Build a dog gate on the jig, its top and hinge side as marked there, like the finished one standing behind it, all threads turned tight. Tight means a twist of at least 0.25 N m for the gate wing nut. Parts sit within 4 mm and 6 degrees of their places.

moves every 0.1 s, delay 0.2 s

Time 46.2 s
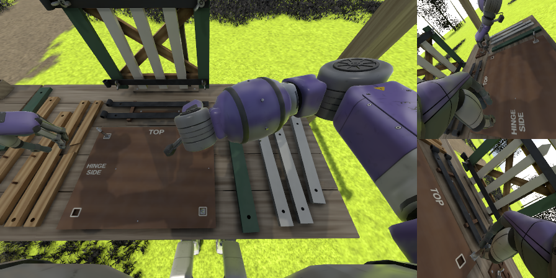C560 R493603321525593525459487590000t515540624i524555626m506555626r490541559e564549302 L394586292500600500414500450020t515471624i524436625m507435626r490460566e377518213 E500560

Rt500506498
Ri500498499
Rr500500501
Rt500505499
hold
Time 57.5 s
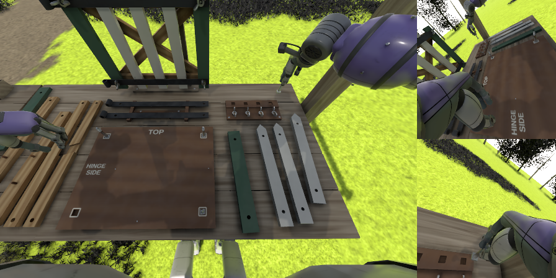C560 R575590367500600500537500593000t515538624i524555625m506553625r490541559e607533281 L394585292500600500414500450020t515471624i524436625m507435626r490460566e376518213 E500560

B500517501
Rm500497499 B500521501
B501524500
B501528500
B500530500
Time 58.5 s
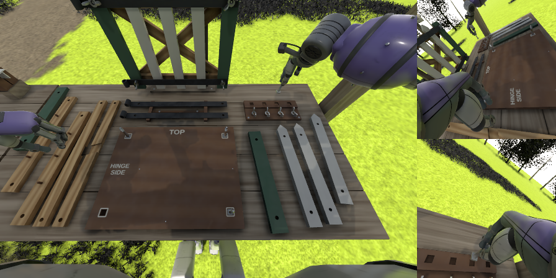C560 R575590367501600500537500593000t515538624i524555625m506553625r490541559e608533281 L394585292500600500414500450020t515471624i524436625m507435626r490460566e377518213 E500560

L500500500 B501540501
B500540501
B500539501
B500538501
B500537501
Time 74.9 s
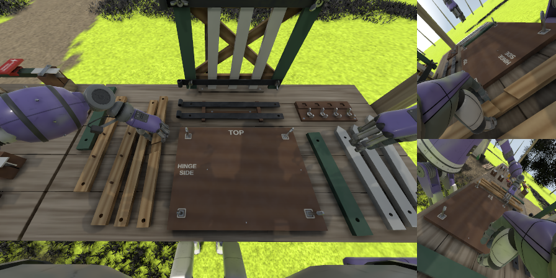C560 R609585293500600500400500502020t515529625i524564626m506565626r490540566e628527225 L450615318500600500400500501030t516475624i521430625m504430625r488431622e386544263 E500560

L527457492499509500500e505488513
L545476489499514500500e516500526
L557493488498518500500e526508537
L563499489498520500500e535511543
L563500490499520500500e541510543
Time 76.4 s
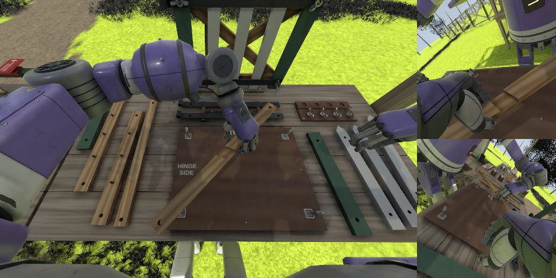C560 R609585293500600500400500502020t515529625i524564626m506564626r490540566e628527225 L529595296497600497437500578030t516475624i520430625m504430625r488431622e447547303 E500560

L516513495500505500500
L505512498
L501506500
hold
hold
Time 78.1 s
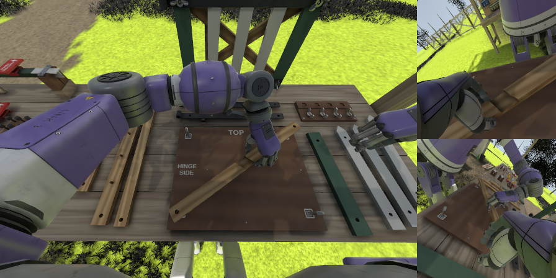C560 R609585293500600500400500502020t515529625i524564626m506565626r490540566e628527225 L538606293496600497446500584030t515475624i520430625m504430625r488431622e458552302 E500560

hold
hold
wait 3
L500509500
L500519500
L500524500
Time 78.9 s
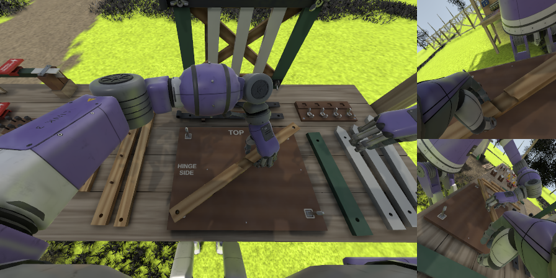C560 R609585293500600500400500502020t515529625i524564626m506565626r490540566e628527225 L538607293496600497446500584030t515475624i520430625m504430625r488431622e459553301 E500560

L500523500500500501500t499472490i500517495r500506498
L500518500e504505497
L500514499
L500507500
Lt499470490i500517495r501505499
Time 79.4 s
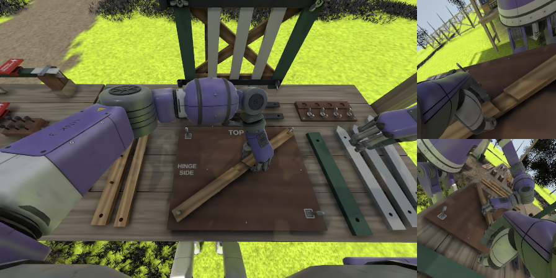C560 R609585293500600500400500502020t515529625i524564626m506565626r490540566e628527225 L538618294495600497446500584030t515475624i521430625m504430625r487431621e460558299 E500560

hold
hold
hold
hold
Lt499471490m500507498r500505499
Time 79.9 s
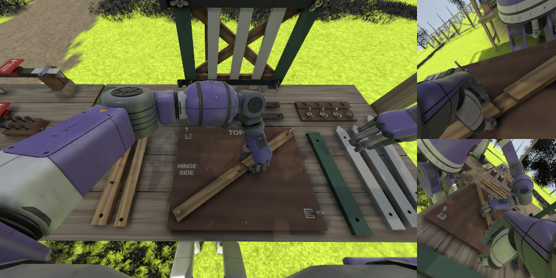C560 R609585293500600500400500502020t515529625i524564626m506565626r490540566e628527225 L538620294495600497445500584031t515476624i521430625m504430625r488430621e460558299 E500560

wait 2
L500500500t499485496i500508498m500504499r500502499
Lt501500500i500501500m501500500r501500500
Lt500501500i500499500m500499500r500499500
Lt500501500i500498500m500498500r500498500
Lt499501500i500498500m500498500r500497500
Lt499502500i500497500m500497500r500497500
Lt499506500i500496500m500496500r500496500
Lt500504500i500497500
Lr500498500
Lr500499500
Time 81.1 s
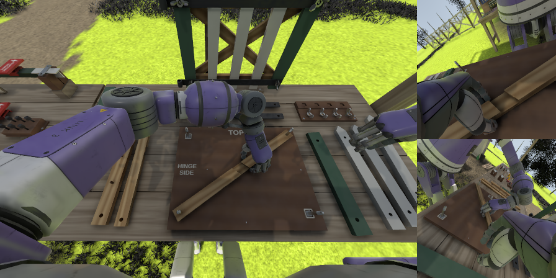C560 R609585293500600500400500502020t515529625i524564626m506565626r490540566e628527225 L538620294495600497446500584044t515483625i521424625m504424625r488424621e460558299 E500560

hold
Lt500499500
L500493500
L500481500
L498466501
L495452501500499500500e489476510
L481454505500495500500e472476510
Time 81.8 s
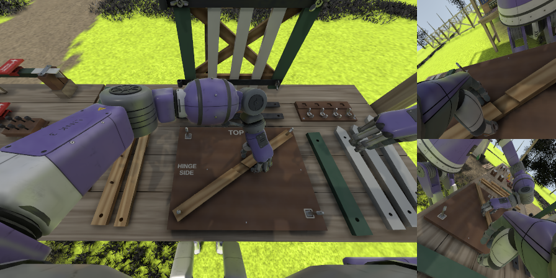C560 R609585293500600500400500502020t515529625i524564626m506565626r490540566e628527225 L538614294495600497446500584043t515482625i521424625m504424625r488424621e459555301 E500560

L459471511500489499500e449485504
L441486515500484499500e430493495
L436495516500482499500e428496486
L435500516500482500500e429497479
L435502516500482500500e433496474
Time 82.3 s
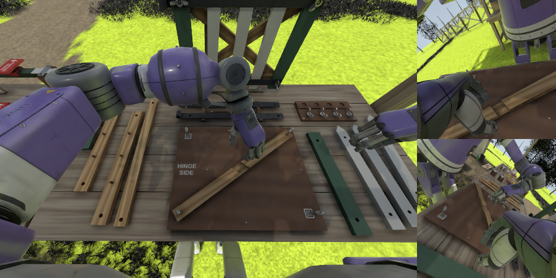C560 R609585293500600500400500502020t515529625i524564626m506565626r490540566e628527225 L519598298497600498432500573043t515482625i521424625m504424625r488424621e432548300 E500560

L434501516500482500500e438494468
L436501516500482500500e445493464
L435501517500482500500e450491462
L434502517500482500500e455490460
L435501517501482500500e462489460
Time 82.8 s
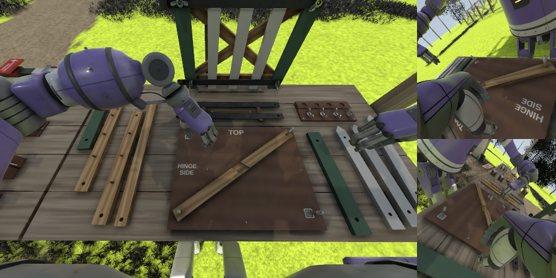C560 R609585293500600500400500502020t515529625i524564626m506565626r490540566e628527225 L482599307499600498410500544043t515482625i521424625m504424625r488424621e401544283 E500560

L436500516501483500500e468489461
L436501516501483500500e474490464
L435501517501482500500e478490466
L442509515501484500500e485493473
L455523511500488501500
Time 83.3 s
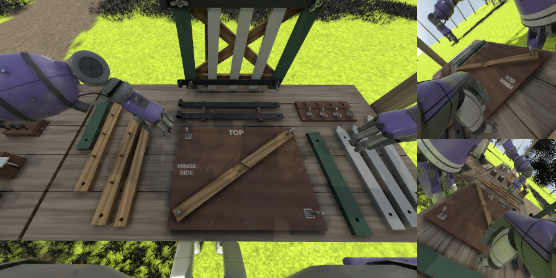C560 R609585293500600500400500502020t515529625i524564626m506565626r490540566e628527225 L451599315500600499401501516043t515482625i521424625m504424625r488424621e384539263 E500560

L472533507500492501500
L489537503
L498532500
L501525499
L501516500
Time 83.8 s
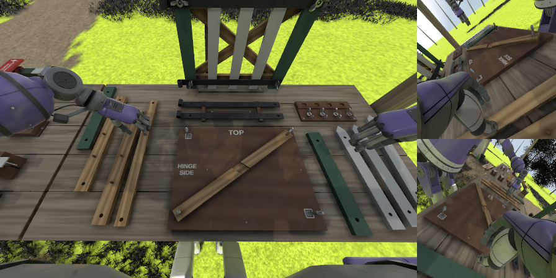C560 R609585293500600500400500502020t515529625i524564626m506565626r490540566e628527225 L434613319500600499400500500043t515482625i521424625m504424625r488424621e383542259 E500560

L500507500
hold
L500500500
hold
hold
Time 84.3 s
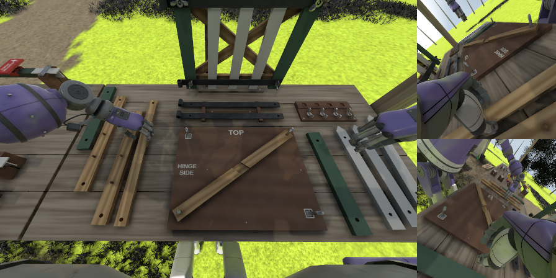C560 R609585293500600500400500502020t515529625i524564626m506564626r490540566e628527225 L434618319500600500400500500043t515482625i521424625m504424625r488424621e384544260 E500560

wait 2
L500506499
L500513499
L500515499
L501512499
L500507500
L500502500
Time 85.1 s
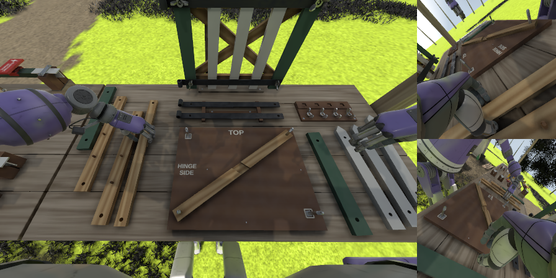C560 R609585293500600500400500502020t515529625i524564626m506564626r490540566e628527225 L434623319500600500400500500043t515482625i521424625m504424625r488424621e385546260 E500560

hold
hold
Lt500497500i500503500m500502500r500502500
Lt500495500i500509500m500508500r500508500
Lt500495500i500505500m500510500r500505500
Lt499500500i500506500m500505500r500505500
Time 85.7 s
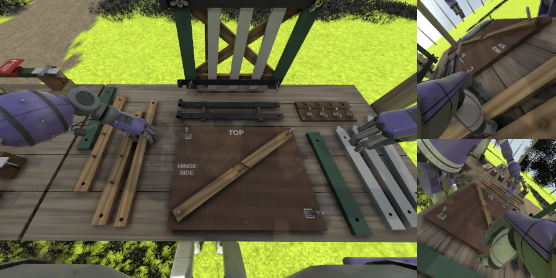C560 R609585293500600500400500502020t515529625i524564626m506565626r490540566e628527225 L434624319500600500400500500037t515480625i521428626m504427625r488427621e385547260 E500560

Lt500495499i499504499m500500499r500506500
Lt501482496i499509498m500503499
Lt503470491i499514496m500506498r500503499
Lt503467489i500516495m500508498r500505498
Li500517495m500509497
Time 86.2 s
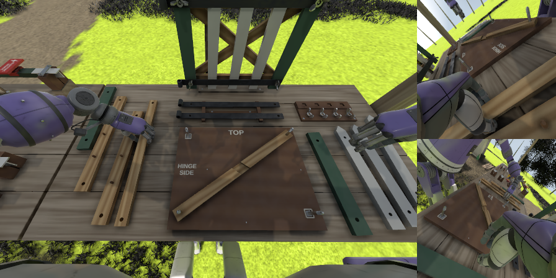C560 R609585293500600500400500502020t515529625i524564626m506565626r490540566e628527225 L434624319500600500400500500031t515477624i521432625m504431625r488432622e385547260 E500560

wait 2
Lr501504499
Lt502471490m500508497
Lt502472491i499516495
L500498500t501473492m500507498r500504499
L500489500i499515496
L500477500
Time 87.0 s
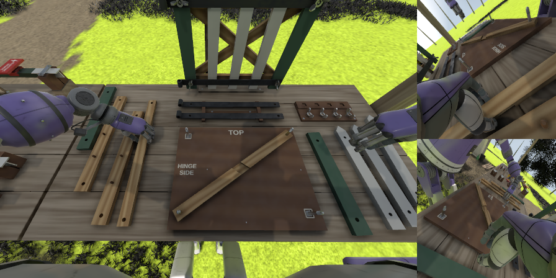C560 R609585293500600500400500502020t515529625i524564626m506565626r490540566e628527225 L434624319500600500400500500030t516477624i521432625m504432625r488432621e385546260 E500560

L500462500t501474492e493482494
L502450500500499500500t501475493i500515496r500503499e492478493
L508444498500497500500t500476493
L518448495499495500500
L536466492499489500500i500514496m501506498
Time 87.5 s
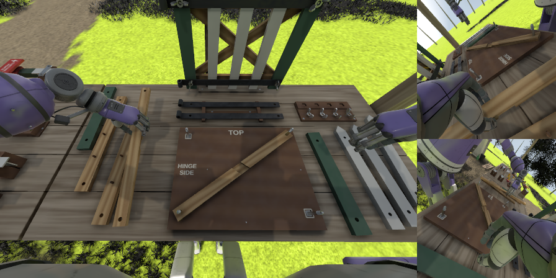C560 R609585293500600500400500502020t515529625i524564626m506565626r490540566e628527225 L436603318500600500400500498030t516477624i521432626m504432625r487432621e382538257 E500560

L552487490499484500500
L561497488499481499500
L563499488499481499500e509504519
L562500486499481499500e513506525
L561501484499481499500
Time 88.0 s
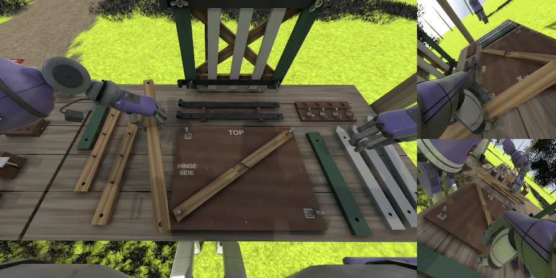C560 R609585293500600500400500502020t515529625i524564626m506565626r490540566e628527225 L462595313500600499404499472031t516477624i522432626m504432625r487432621e383537261 E500560

L561501481499481498500
L560500480499481498500
L559500479499481499500
L560500478499481499500
L559500479500481498500e562531539
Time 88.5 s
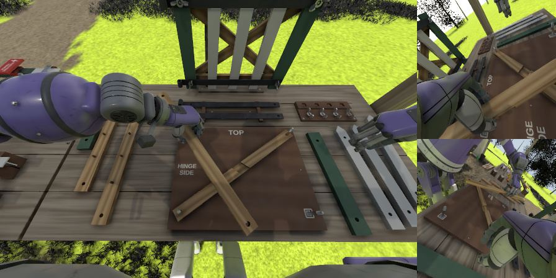C560 R609585293500600500400500502020t515529625i524564626m506565626r490540566e628527225 L493595303501600497419500442030t516477624i522432626m504432625r487432621e398548279 E500560

L556500481500482498500e567527533
L547503486499485499500
L536507489499489499500
L522512493500493499500
L510513497
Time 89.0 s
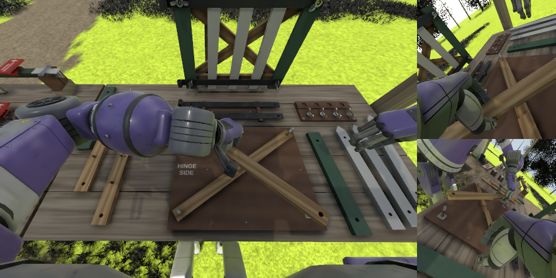C560 R609585293500600500400500502020t515529625i524564626m506565626r490540566e628527225 L519597295504600497438500421030t516477624i522432626m504432625r487432621e429561294 E500560

L503509499500499500500
hold
hold
hold
hold
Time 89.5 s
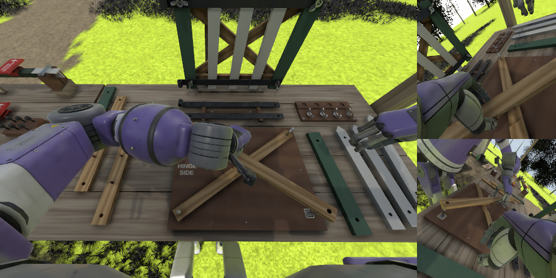C560 R609585293500600500400500502020t515529625i524564626m506565626r490540566e628527225 L522600294504600498441500419030t516477624i522432626m504432625r487432621e433564293 E500560

hold
hold
L500505500499501498500
L500511499499501497500
L499512499
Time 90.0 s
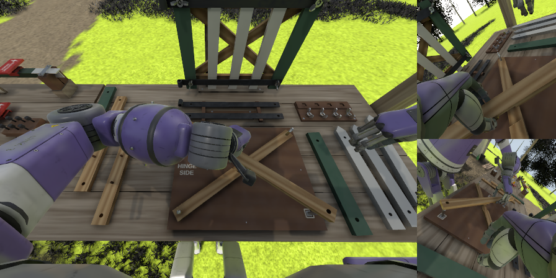C560 R609585293500600500400500502020t515529625i524564626m506565626r490540566e628527225 L522601294505600497440501420030t516477624i522432626m504432625r487432621e432565293 E500560

L500510500
L500509500499500499500
L500508500
L500505500
hold
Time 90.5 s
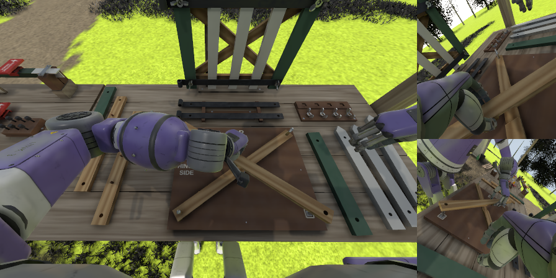C560 R609585293500600500400500502020t515529625i524564626m506565626r490540566e628527225 L522606294507600496440501420030t516477624i522432626m504432625r487432621e430568290 E500560

hold
hold
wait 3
L500507501t499475493m500507498r501503500e499500500
L499514501501500500500e498503498
L499517501e498505495
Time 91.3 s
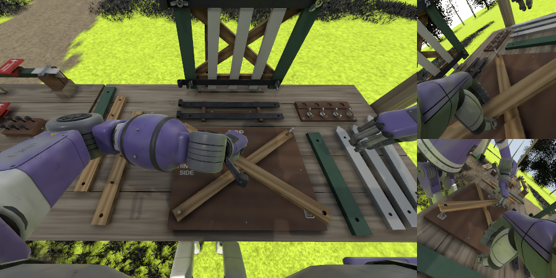C560 R609585293500600500400500502020t515529625i524564626m506565626r490540566e628527225 L522608294507600496440501420030t515477624i522432626m504432625r488432621e430568290 E500560

L499514500
L500508500
hold
hold
L500499500
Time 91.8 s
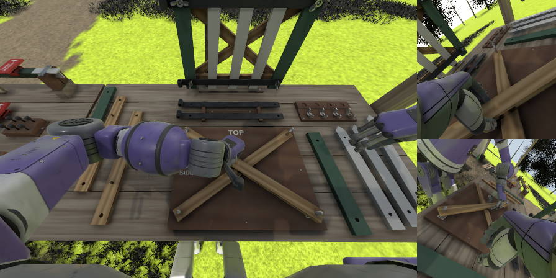C560 R609585293500600500400500502020t515529625i524564626m506565626r490540566e628527225 L522614294507600497440502420031t515477624i522432626m504432625r488432622e429570288 E500560

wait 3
L500501500
L500503500500500501500
L501505500
L501505500
L500506500t500476493i499514496m500507497r500504499
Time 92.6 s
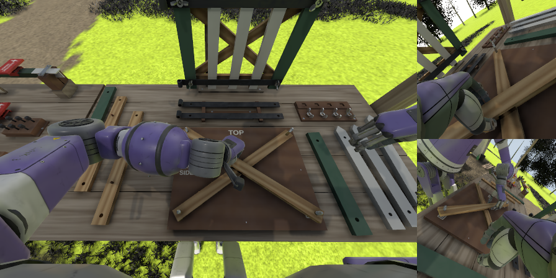C560 R609585293500600500400500502020t515529625i524564626m506565626r490540566e628527225 L522615294506600497440501420031t515477624i522432626m504432625r488432622e429571288 E500560

L499506500
L500505500
L500505500t500474492i499515495
L500504500
hold
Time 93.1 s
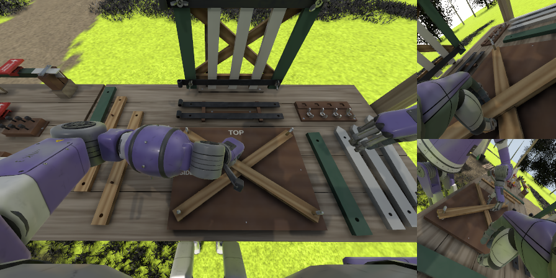C560 R609585293500600500400500502020t515529625i524564626m506564626r490540566e628527225 L522618294506600497440501420030t515477624i521432626m504432625r488432622e429572287 E500560

Lt501472491i500516495m500508497r500504499
L500500500t501471491
hold
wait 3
Le502494506
Le503483514
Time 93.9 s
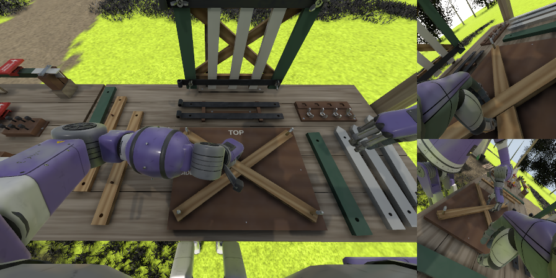C560 R609585293500600500400500502020t515529625i524564626m506565626r490540566e628527225 L522619294506600497440501420030t515477624i521432625m504432624r488432621e429572286 E500560

Lt501472492m501508498e505475519
Le507471520
Le509471519
Le510470518
Lt500474492i499514496m500507498e508478512
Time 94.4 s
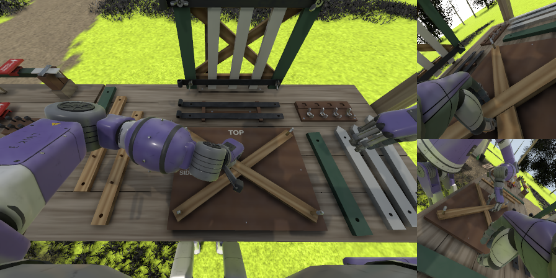C560 R609585293500600500400500502020t515529625i524564626m506565626r490540566e628527225 L522619294506600497440501420030t515477625i521432625m505432625r488432621e432560295 E500560

Lt500475492
hold
hold
L500500500500499500500t500483496i500509498m500505499r500502499
Lt500496500i500502500m500501500r500501500
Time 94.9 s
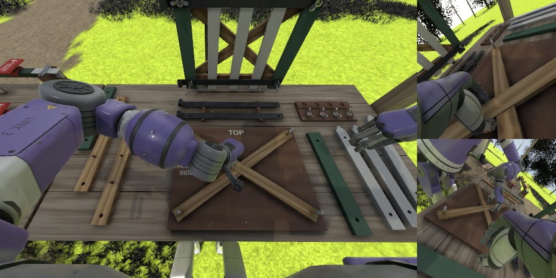C560 R609585293500600500400500502020t515529625i524564626m506565626r490540566e628527225 L522619294506600497440501420030t515477624i521432625m504432625r488432621e434555298 E500560

Lt500501500i500499500m500499500r500499500
Lt500501500i500499500m500499500r500499500
Lt500501500i500498500m500498500r500498500
Lt500502500i500498500m500497500r500497500
Lt500506500i500494500m500493500r500492500
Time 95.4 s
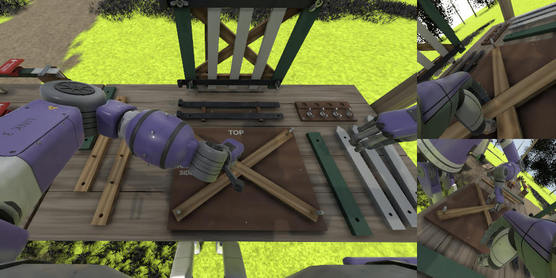C560 R609585293500600500400500502020t515529625i524564626m506564626r490540566e628527225 L522619294506600497441501419036t515480625i521429626m504430625r488430622e434555298 E500560

Lt500509500i500489500m500489500r500488500
hold
hold
Lt500502499
hold
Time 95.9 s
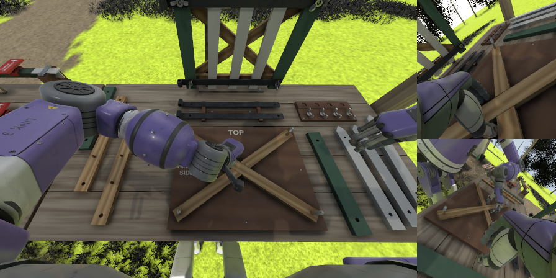C560 R609585293500600500400500502020t515529625i524564626m506565626r490540566e628527225 L522619294506600497441501419056t515489625i521418626m504418625r487418622e434555298 E500560

Lt501501499
hold
L500496500
L500486500
L499472501t500500501e499481507
L496457500500501500500t500499501e496470509
L487452501500504501500
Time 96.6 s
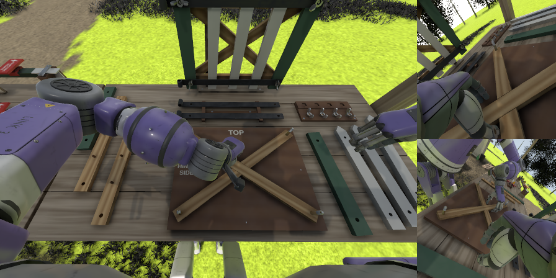C560 R609585293500600500400500502020t515529625i524564626m506565626r490540566e628527225 L522613294506600497441501419057t515490624i521418626m504418625r487418622e433552299 E500560

L467465503500509501500
L449482507500514501500
L439493512500517501500e426468464
L437499513500517501500e431467455
L435500508500517501500e438469447
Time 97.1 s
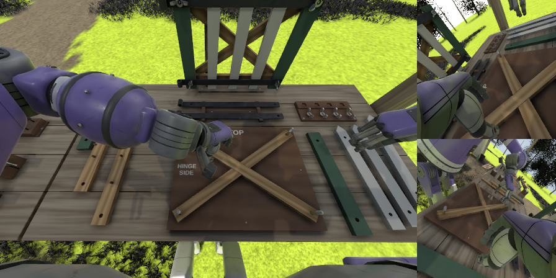C560 R609585293500600500400500502020t515529625i524564626m506565626r490540566e628527225 L503598297504600497427501431056t515489625i521418626m504418625r487418622e410534293 E500560

L436501501500516501500e448473444
L440501497500515501500e459480445
L442501496501514501500e467485445
L445501499501514501500e474495448
L448501502500514502500e480508453
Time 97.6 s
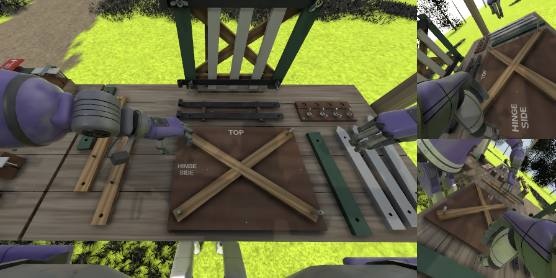C560 R609585293500600500400500502020t515529625i524564626m506565626r490540566e628527225 L471598298502600497411501455056t515489625i521418626m504418625r487418622e383522263 E500560

L446501503500515502500e485516455
L440501503500516501500
L435500503500517501500
L434501503501518501500
L439506503501517501500
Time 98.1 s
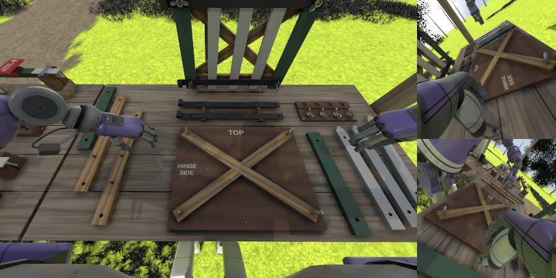C560 R609585293500600500400500502020t515529625i524564626m506565626r490540566e628527225 L441598299501600499402501479056t515489625i521418626m504418625r487418622e376527241 E500560

L449518503500514501500
L464528502500511501500
L482534501
L495532501
L499527500
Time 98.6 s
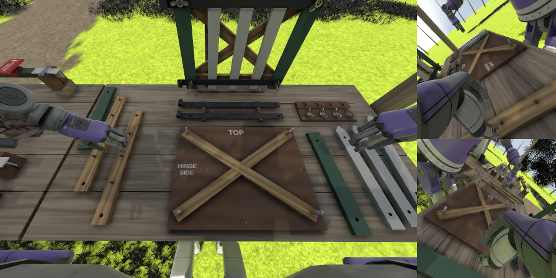C560 R609585293500600500400500502020t515529625i524564626m506565626r490540566e628527225 L418608300501600500400501500056t515489625i521418626m504418625r487418622e376529240 E500560

L500517500
L500508500500500501500
hold
hold
hold
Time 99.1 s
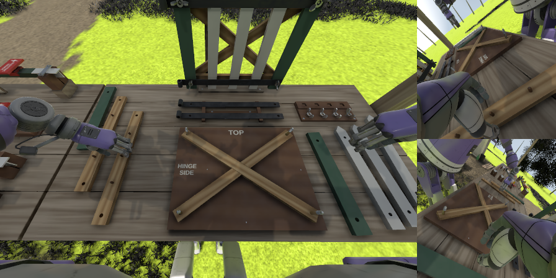C560 R609585293500600500400500502020t515529625i524564626m506565626r490540566e628527225 L418616300500600500400500501056t515489625i521418626m504418625r487418622e377530244 E500560

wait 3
L500509500500501500500
L501518501
L501520501
L500517501
L500510500
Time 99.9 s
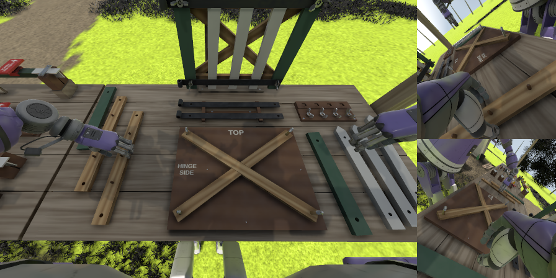C560 R609585293500600500400500502020t515529625i524564626m506565626r490540566e628527225 L418621301500600500400500502056t515489625i521418626m504418625r487418622e378531248 E500560

hold
L500500500
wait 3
Lt500495500i500505500m500506500r500506500
Lt500489500i500511500m500511500r500511500
Lt500496500i500503500m500501500r500506500
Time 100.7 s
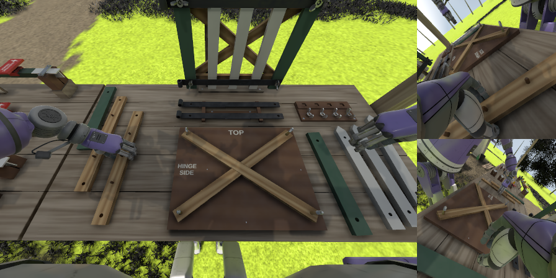C560 R609585293500600500400500502020t515529625i524564626m506565626r490540566e628527225 L418624301500600500400500502053t515488625i521419626m504419625r488419622e378532249 E500560

Lt501486498i500507499m500503499r500504500
Lt502475494i500512497m500505498r500503499
Lt502470491i500516496m500508498r500505499
Lr500506499
Lt501470491i499520495m500511498
